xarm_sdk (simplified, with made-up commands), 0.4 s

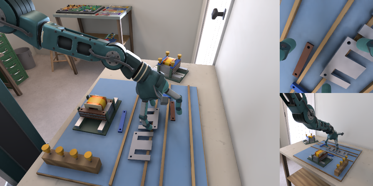R 624 92 52, 27 3 -96, -96 -8 -27, 107, tips 0 -62 152, 53 31 153, -54 31 153. Base. Camera 665 -288 455, -21 74 -64, 97 25 -3
arm.set_servo_cartesian([623.5, 91.7, 51.8, -164.1, 0.3, -85.0])
arm.set_gripper_position(614)
arm.move_thumb(0.0, -61.9, 152.4)
arm.move_index(53.2, 30.7, 152.6)
arm.move_middle(-53.5, 30.9, 152.8)
base.move(0.0, 0.0, 0.0)

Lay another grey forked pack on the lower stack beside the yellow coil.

arm.set_servo_cartesian([625.5, 92.0, 45.7, -164.1, 0.2, -85.0])
arm.set_gripper_position(510)
arm.move_thumb(0.0, -48.4, 152.4)
arm.move_index(44.6, 25.7, 152.6)
arm.move_middle(-46.0, 26.4, 152.8)
